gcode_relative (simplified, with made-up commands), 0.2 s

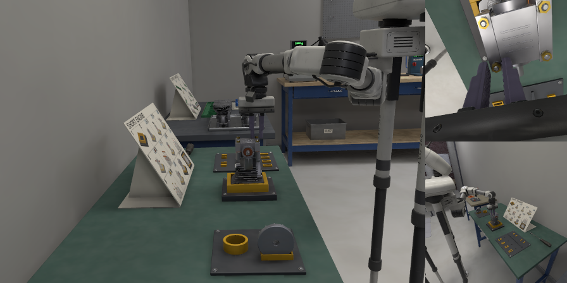R 584 -5 1007, 1 1 -100, 100 -4 1, 16. Base. Camera 666 1247 1290, 5 -97 -23, -100 -4 -4

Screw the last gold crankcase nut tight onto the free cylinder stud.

G91 G1 X-0.1 Y0.2 Z-0.5 A-0.4 B-0.2 C21.5 S16.3
